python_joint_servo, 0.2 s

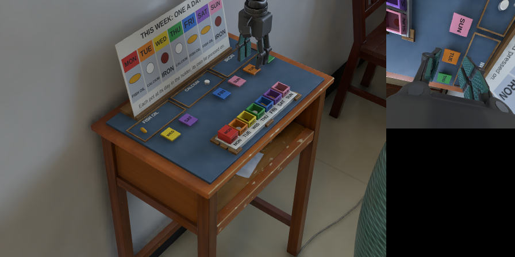R joints 147 22 17 104 -35 -53 -67, 732 -246 858, 0 0 -100, 100 5 0, 49. Torso joints 424. Camera -178 977 1929, 51 -55 -66, -74 -68 -1
arm.servo_j([2.560, 0.379, 0.295, 1.815, -0.607, -0.918, -1.164])
arm.gripper.move(0.049)
torso.move(0.424)

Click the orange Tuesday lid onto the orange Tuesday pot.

arm.servo_j([2.535, 0.376, 0.288, 1.822, -0.619, -0.885, -1.165])
